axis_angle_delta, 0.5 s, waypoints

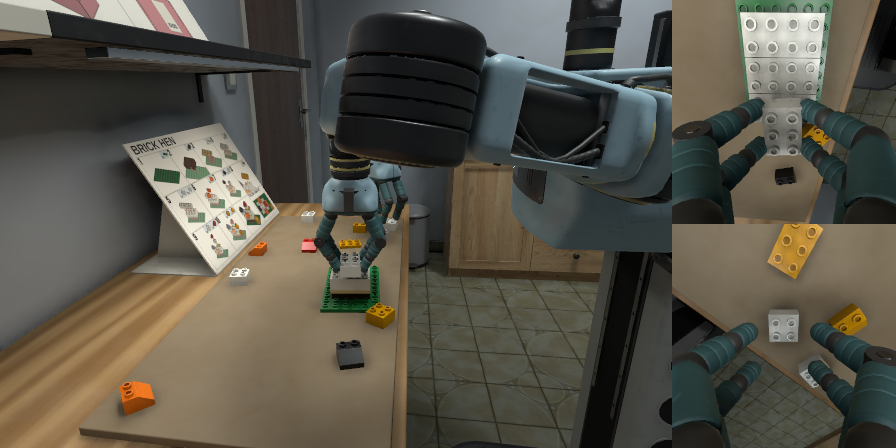R 366 -208 875, 0 0 -100, 70 -72 0, 41, tips 19 -28 131, 19 29 131, -19 29 131, -19 -29 131. L 387 97 894, 2 0 -100, -99 -11 -2, 24, tips 19 18 130, 19 -22 131, -19 -20 131, -19 20 130. Base. Camera 285 691 1157, 19 -93 -32, -98 -19 -4

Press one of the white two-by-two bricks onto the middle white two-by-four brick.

right position: -1.1 -1.0 -3.6; rotation: 0.01 0.05 -1.00 0.5; gripper: 4.1; thumb: 0.0 0.0 0.0; index: 0.0 0.0 0.0; middle: 0.0 0.0 -0.1; ring: 0.0 0.0 0.0
left position: 0.1 0.0 -0.7; rotation: 0.01 0.02 -1.00 2.5; gripper: 0.9; thumb: -0.1 -2.8 -1.5; index: 0.0 4.6 -3.0; middle: 0.0 4.4 -3.1; ring: 0.0 -4.3 -2.8
